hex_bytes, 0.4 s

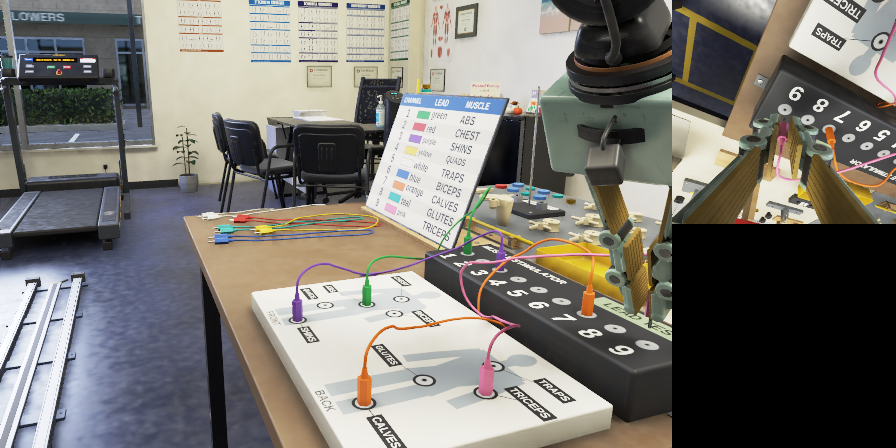R 318 212 537, 35 89 29, -65 0 76, 12. Base. Camera 1117, 0 25 97, 100 0 0

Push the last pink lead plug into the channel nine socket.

80D7FE80E800800800F5B800800800
